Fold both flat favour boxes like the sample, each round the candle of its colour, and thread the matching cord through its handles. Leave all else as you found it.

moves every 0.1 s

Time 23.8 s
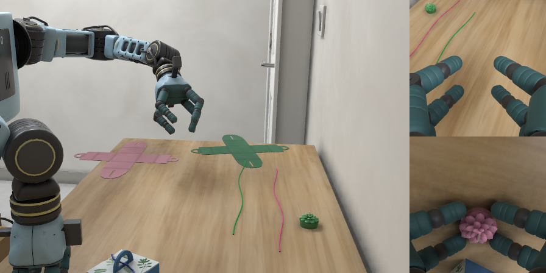C517 R448603381500600500485500599018t519484609i519518609m481518609r481482609e384514355 L489569498526557422405500468032t519524631i519476631m481476631r481524631e423535598

Rt500505500i500495500m500495500r500505500
R499501501t500502500i500495500m500495500r500505500
Ri500499499m500499499r500501499
R499501500t500502498i500497497m500497497r500503497
R499502500
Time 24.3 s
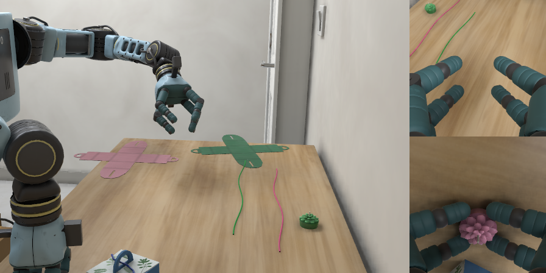C517 R448604382500600500485500599012t519486609i519515608m481515608r481485608e385514355 L489569498526557422405500468032t519524631i519476631m481476631r481524631e423535598

hold
Ri500498499r500502499
Rm500498499
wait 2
R499486500t500502499i500497499m500497499r500503499
R499472500i500496498m500496498r500504498
R499456500i500497499m500497499r500503499
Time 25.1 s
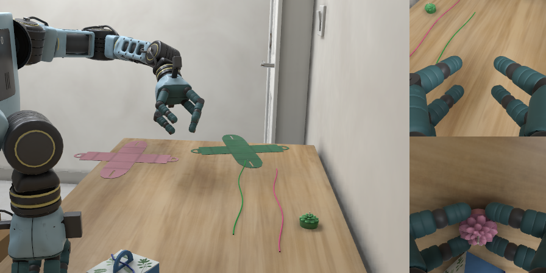C517 R448599381500600500485500599011t519487608i519514608m481515608r481486608e383514355 L489569498526557422405500468032t519524631i519476631m481476631r481524631e423535598

R499447501i500497498m500497498r500503498
R498442500500499500500m500496498
R498443500
R498458500
hold
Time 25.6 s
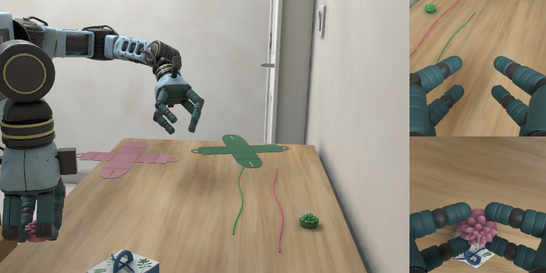C517 R448578381501600500484500599011t519487608i519514608m481514608r481486608e377514355 L489569498526557422405500468032t519524631i519476631m481476631r481524631e423535598

hold
hold
hold
R490501497500495500500t500501499i500499499m500498499r500501499e491525495
R481503494500489500500e484567493
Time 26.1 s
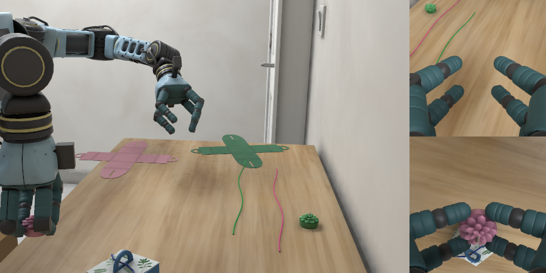C517 R447577381500600500482500598012t519487608i519514608m481514608r481485608e376515354 L489569498526557422405500468032t519524631i519476631m481476631r481524631e423535598

R472506492500482500500e477606498
R466508490500479500500t500502499i500498499r500503499e477603509
R462509488499477500500i500497498m500497498r500503498e470575515
R459509486498477501500r500504498e464546516
R459509486498477501500e461527515
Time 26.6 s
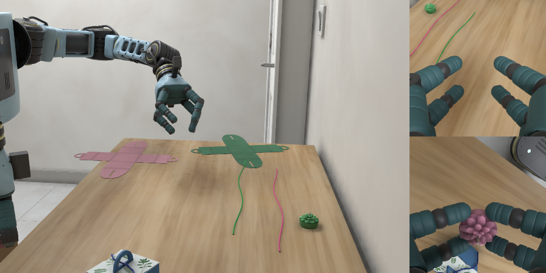C517 R433581377501600501453500588011t519487608i519514608m481514608r481486608e365550357 L489569498526557422405500468032t519524631i519476631m481476631r481524631e423535598

R460508488498477501500t500502499e461515514
R469507498499476501500e469502509
R481504512499476501500e482489501
R499501532499477501500e505472489
R515498548499480501500t500501499i500499499m500498499r500501499e528457479
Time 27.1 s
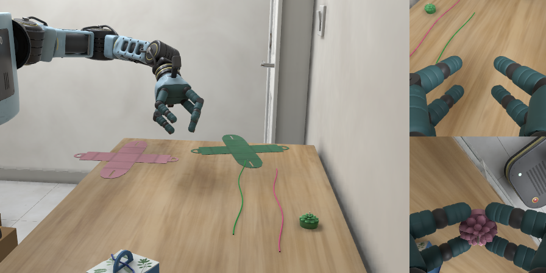C517 R425583380501600499426501568011t519487608i519514608m481514608r481486608e354551360 L489569498526557422405500468032t519524631i519476631m481476631r481524631e423535598

R524496559500481501500
R528495563501483500500t500502499i500498499r500502498
R528494563501483500500i500497499m500497498r500503498
R527494563501484500500m500496498r500504498
R527494563501484500500
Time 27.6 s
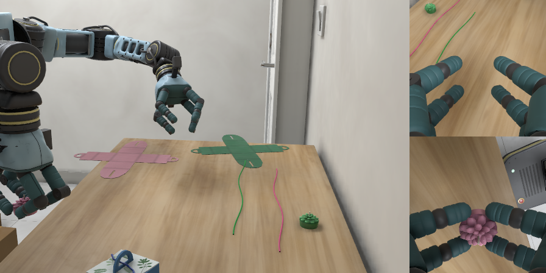C517 R437581405499600498412501547011t519487608i519514608m481514608r481486608e379521354 L489569498526557422405500468032t519524631i519476631m481476631r481524631e423535598

R528495564502484500500i500497498
R529495565502483499500e570451541
R530495565502483499500e565466545
R529495565502483499500e560477547
R528495564502483499500e554485549
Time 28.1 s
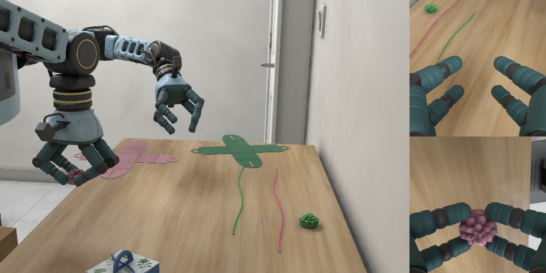C517 R448579429499600498404500527011t519487608i519514608m481514608r481486608e408499370 L489569498526557422405500468032t519524631i519476631m481476631r481524631e423535598

R525495558502485499500e545491544
R521496548502488499500e535501534
R513497531e522507519
R506498515502496499500e511507508
hold
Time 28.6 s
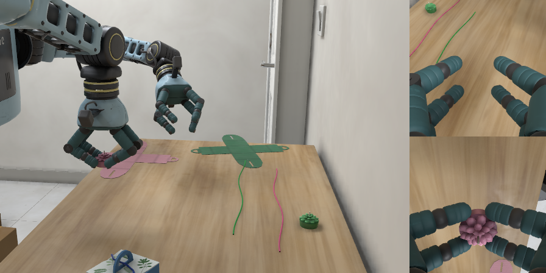C517 R456578447500600499401500512011t519487608i519514608m481514608r481486608e422498383 L489569499526557422405500468032t519524631i519476631m481476631r481524631e423535598

Rt500501500i500499500m500498499r500501500
hold
Rr500501499
Ri500498499
hold
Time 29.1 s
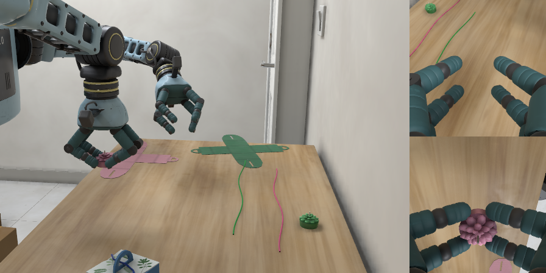C517 R456578447500600500401500511012t519486608i519515608m481514608r481485608e422498383 L489569499526557422405500468032t519524631i519476631m481476631r481524631e423535598

R500500499
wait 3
R499499499
hold
hold
R499499498
R501498494500501500500
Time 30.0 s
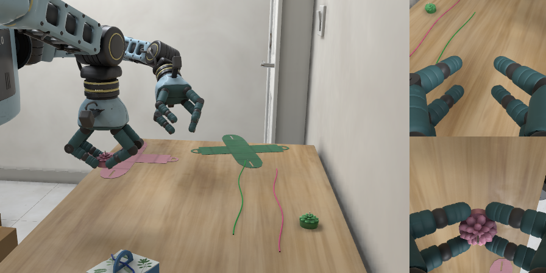C517 R456578446500600500401500511012t519486608i519515608m481514608r481485608e421498383 L489569499526557422405500468032t519524631i519476631m481476631r481524631e423535598

R503496485500503500500
R507493473500505500500e486497487
R509489458500508500500e477494481
R511483445500511500500e469492477
R509478434499513500500e462491474
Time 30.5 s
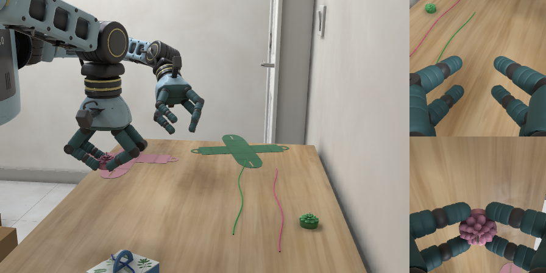C517 R459575434500600500402500519012t519486608i519515608m481514608r481485608e414497377 L489569499526557422405500468032t519524631i519476631m481476631r481524631e423535598

R506474426499515500500t500502499i500497498r500503499e456491474
R501472422499517500500t500502498m500497498r500503498e452493475
R494471420499519500500t500503498i500496498e449495477
R487471421499520500500e448498480
R480474425499520500500t500502499i500497498e448501482
